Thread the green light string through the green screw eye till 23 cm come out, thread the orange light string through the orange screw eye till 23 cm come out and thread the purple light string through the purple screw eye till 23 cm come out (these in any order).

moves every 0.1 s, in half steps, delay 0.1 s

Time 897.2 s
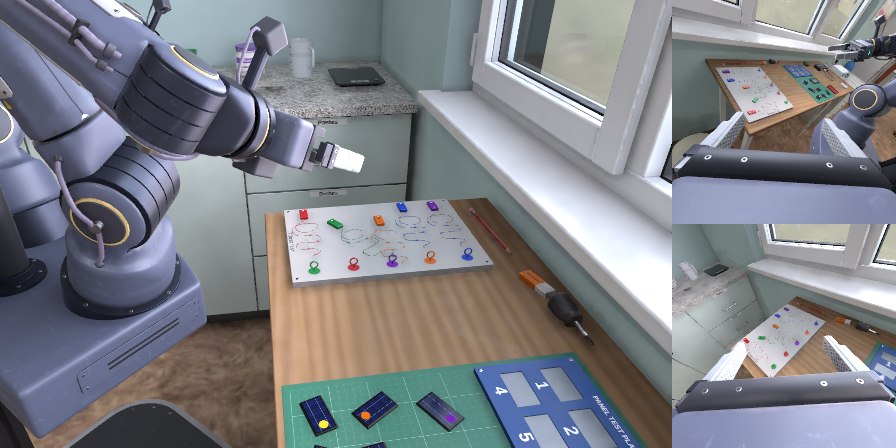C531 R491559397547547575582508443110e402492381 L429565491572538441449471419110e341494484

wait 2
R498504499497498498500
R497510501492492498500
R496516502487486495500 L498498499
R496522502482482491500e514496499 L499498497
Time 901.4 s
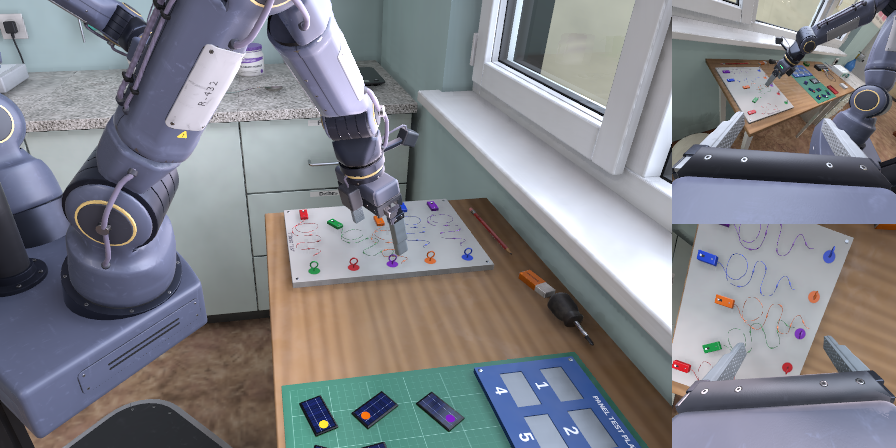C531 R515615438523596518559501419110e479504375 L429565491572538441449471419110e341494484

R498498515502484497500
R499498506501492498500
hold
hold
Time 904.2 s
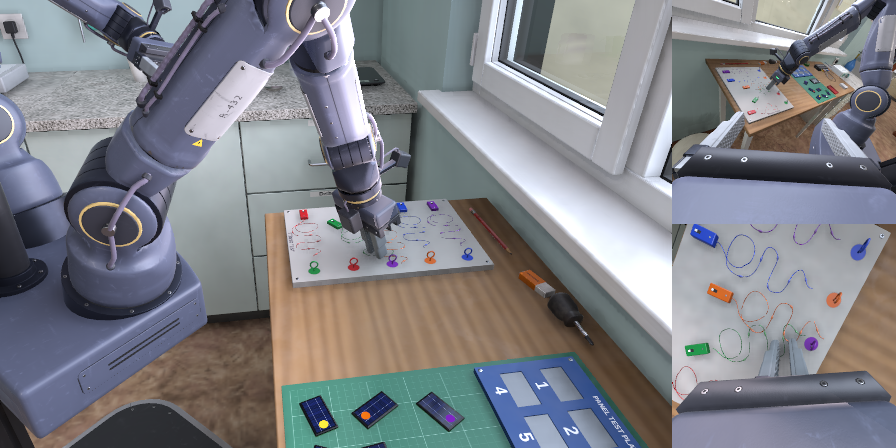C531 R515626439524595519563500422013e487510379 L429565491572538441449471419110e341494484

R498502499500500500487
hold
hold
hold
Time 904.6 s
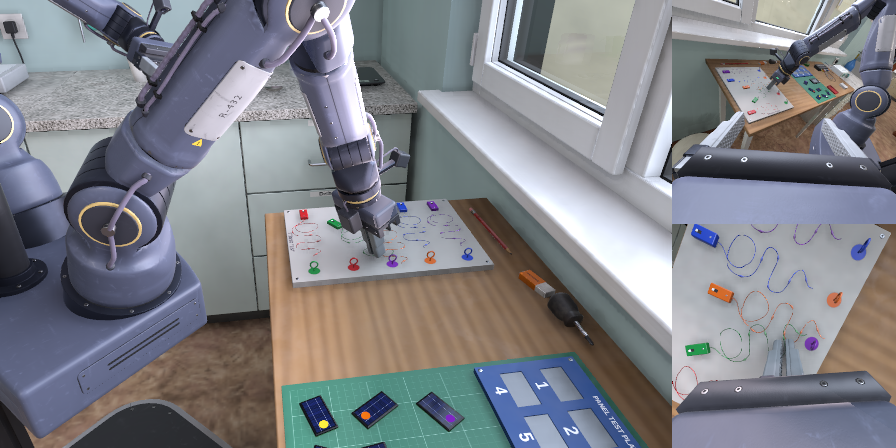C531 R514626439524595519563500422001e487510379 L429565491572537441449471419110e341494484

R501500498
R499498506502504504500
R495494513507508509500
R490494520512512512500
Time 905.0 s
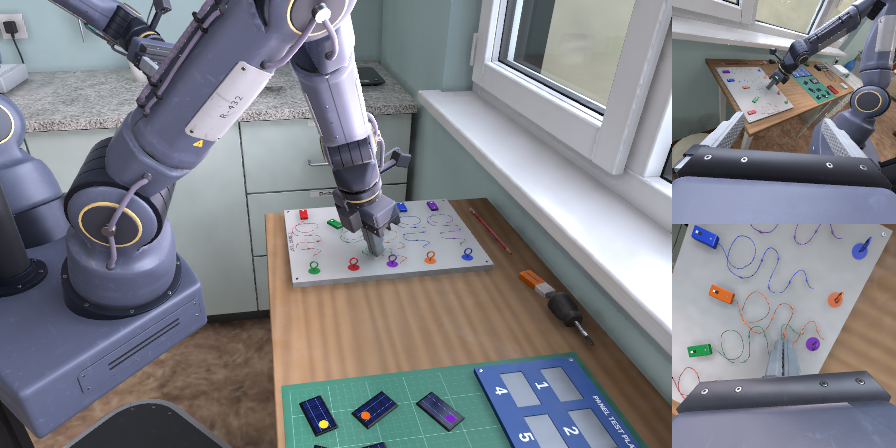C531 R514625441522595521561503421001e488510379 L429565491572538441449471419110e341494484

R488494521513518513500
R485498517510526511500
R484498511505532503500
R483498509503534499500
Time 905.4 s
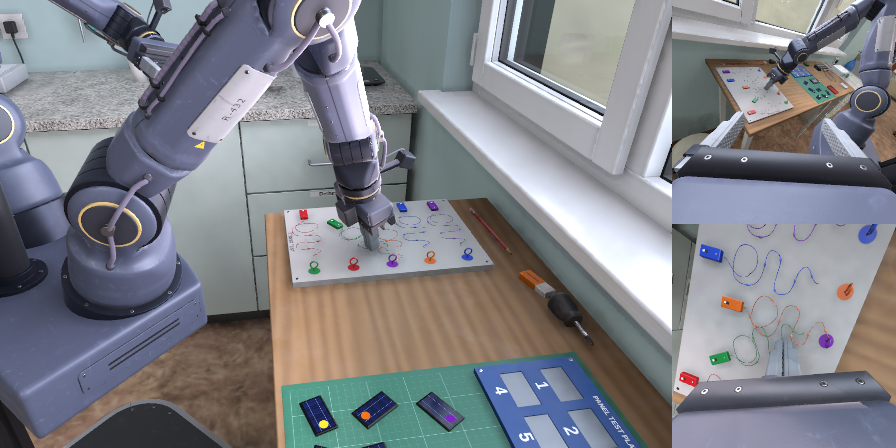C531 R512625444520595524545513412001e488510381 L429565491572538441449471419110e341494484

R482496508503534499500
R481498505503536499500
R481498505503536499500
R481498505503536499500
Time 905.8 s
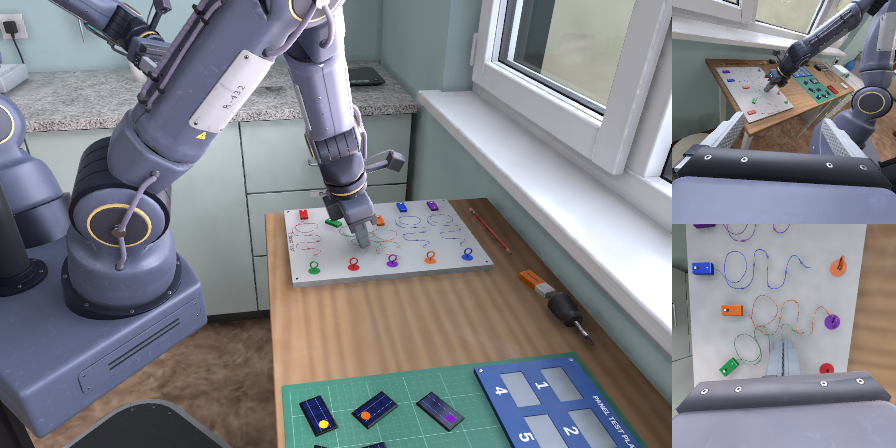C531 R508625446526595520522514404001e486508386 L429565491572538441449471419110e341494484

R482498503503536499500e503502518
R482500503501536498500
R481500505501536498500
R475498504503536499500
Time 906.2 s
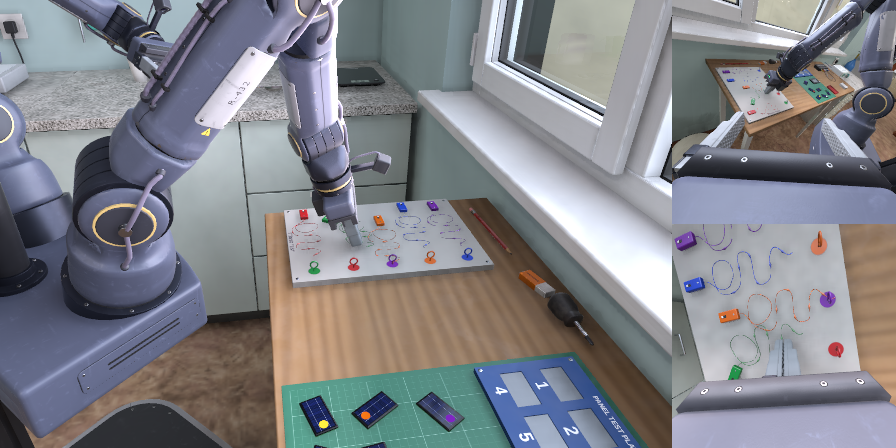C531 R505625447531594514497515401001e487508391 L429565491572538441449471419110e341494484

R473498502503532499500
R480498502501520498500
R491500499500508500500
hold
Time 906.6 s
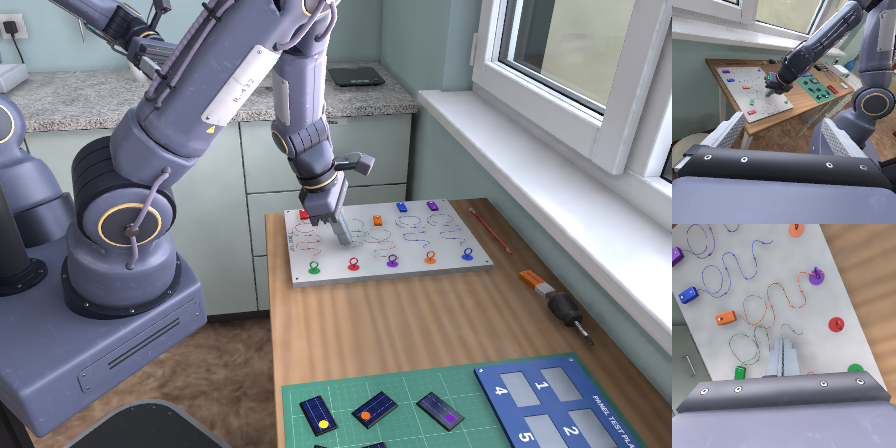C531 R501625448533594510482517403001e487508394 L429565491572537441449471419110e341494484

R499498497
hold
hold
hold
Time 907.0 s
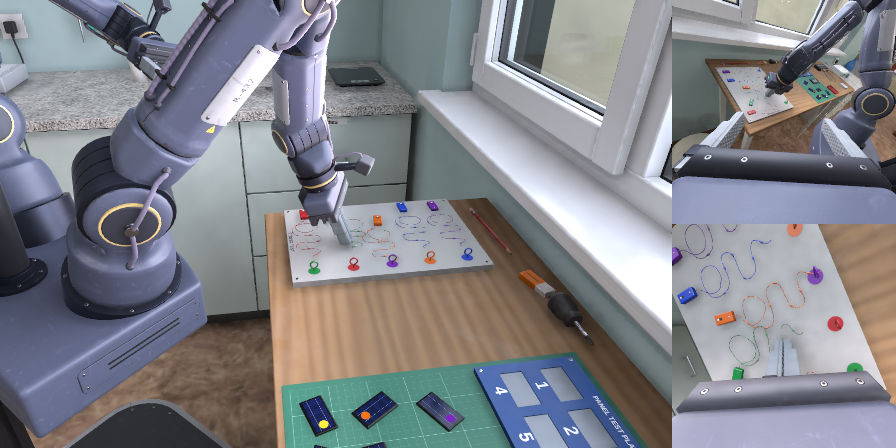C531 R501625448533594510482517403001e486508394 L429565491572537441449471419110e341494484

hold
R492496505490492501500
R485492510482482503500
R482488515476476505500
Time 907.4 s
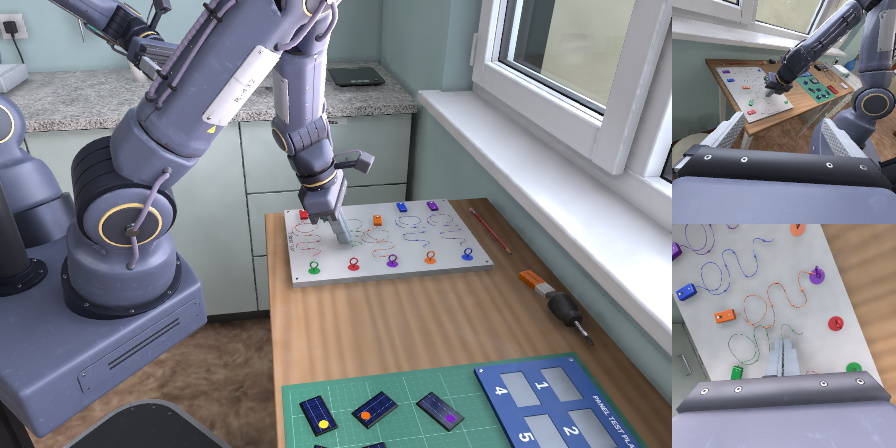C531 R500624449531595506487510401001e487508395 L429565491572538441449471419110e341494484

R481488512476476505500
R478488506478476506500
R478488498478476506500
R475486492479476508500
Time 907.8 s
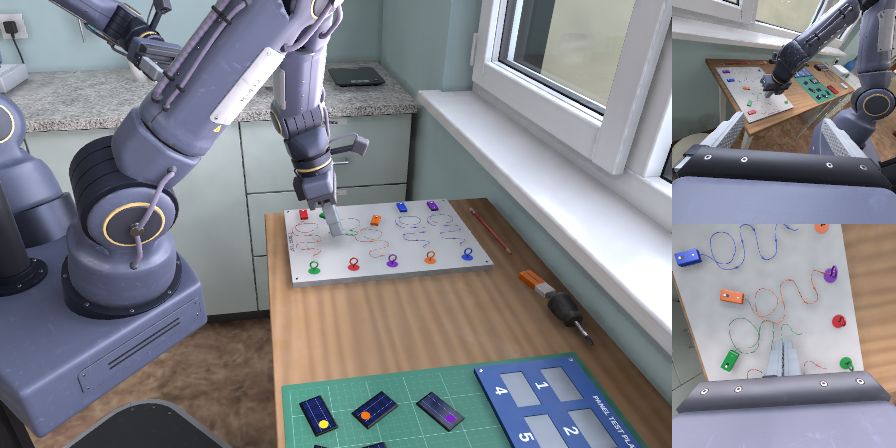C531 R496622450528596495505494400001e487509399 L429565491572538441449471419110e341494484

R474488489480478509500
R483492490488486505500
R491496495496494502500
hold
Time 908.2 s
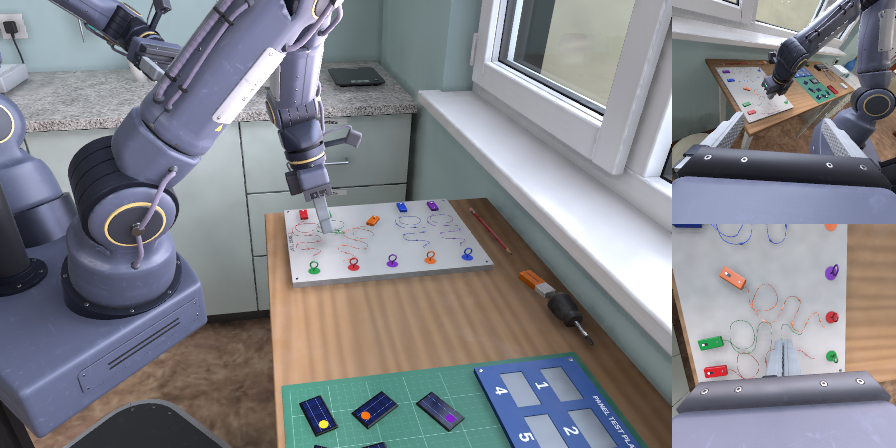C531 R492620449524596489516485402001e487509399 L429565491572537441449471419110e341494484

hold
R501500498
R505502491496500491500
R512506477489502479500
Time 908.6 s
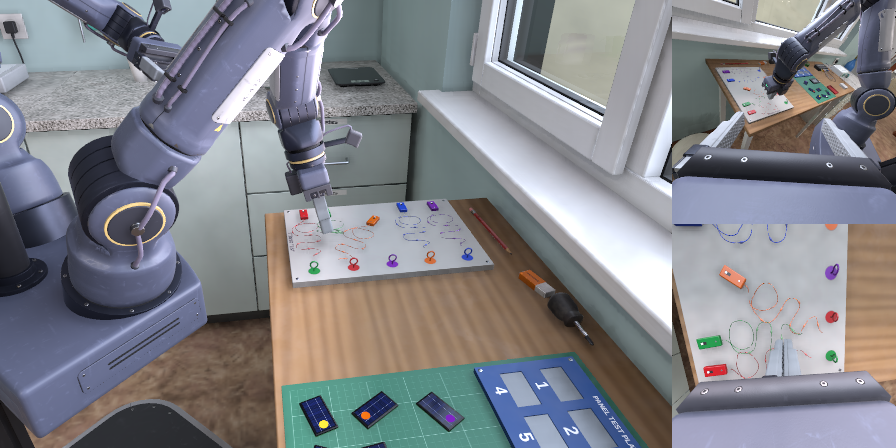C531 R493620448526596488516484403001e487509400 L429565491572538441449471419110e341494484

R519508472486500473500
R527506474490496478500
R536502479494490487500e507506497
R541500482497484493500
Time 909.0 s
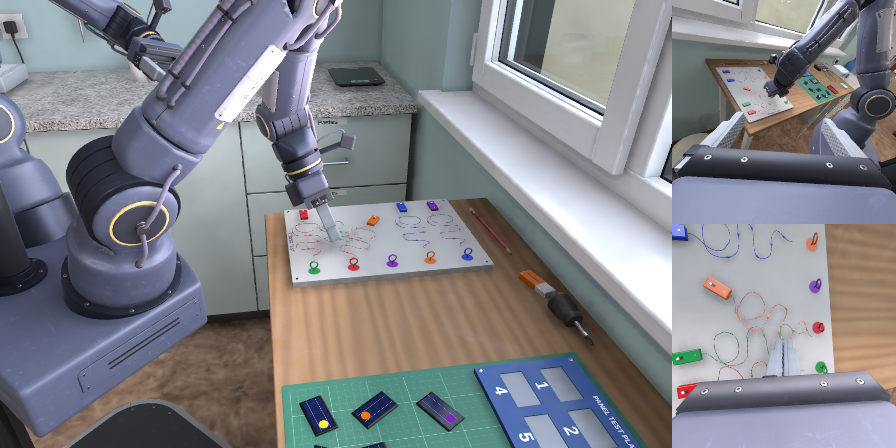C531 R498622443540590482515474405001e487510403 L429565491572537441449471419110e341494484

R540500487499482497500
R541498490501480498500
R542498488501482498500
R542498488500482500500
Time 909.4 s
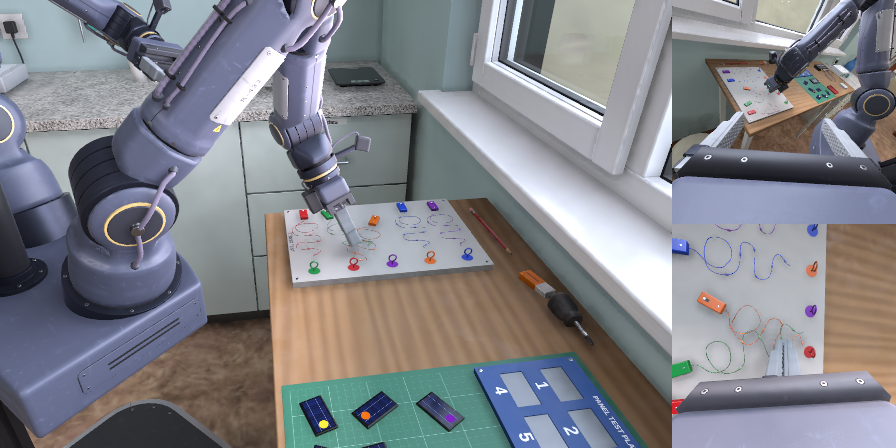C531 R507622441543589488528474408001e487509398 L429565491572537441449471419110e341494484

R542498488498480499500
R544498489499480497500
R534498490501486498500
R515498495
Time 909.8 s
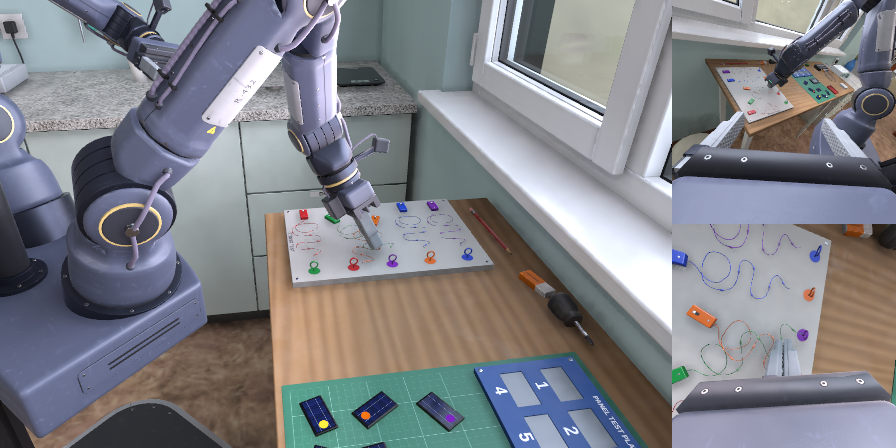C531 R515622439545589492539473412001e487509394 L429565491572537441449471419110e341494484

R503498499500498500500
R498498499
hold
hold
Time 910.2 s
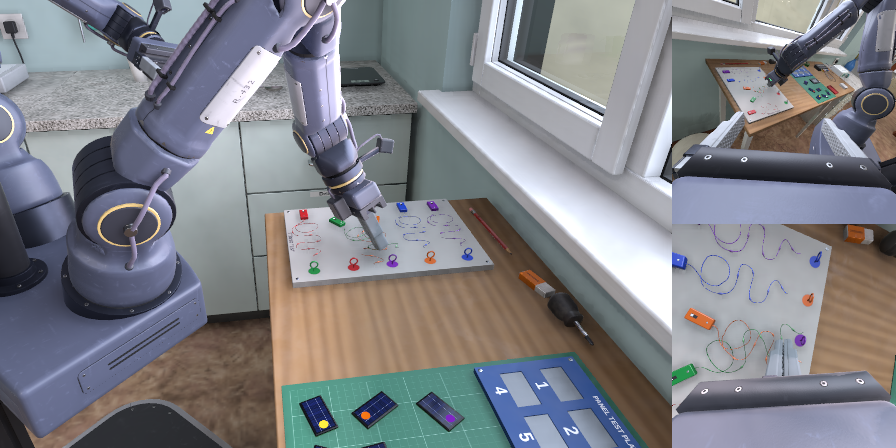C531 R516622438545589493540473412001e487509393 L429565491572538441449471419110e341494484

hold
hold
R508500495502510508500
R516502493507518516500
R525502494507514516500
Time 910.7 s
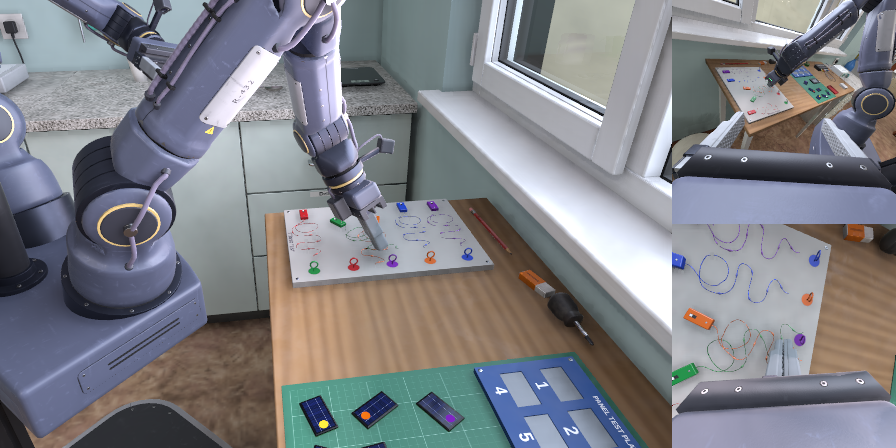C531 R517622438541591492537475410001e487509392 L429565491572537441449471419110e341494484

R525500496505504512500
R525500501502498508500
R527500502501496505500
R528500503500494504500
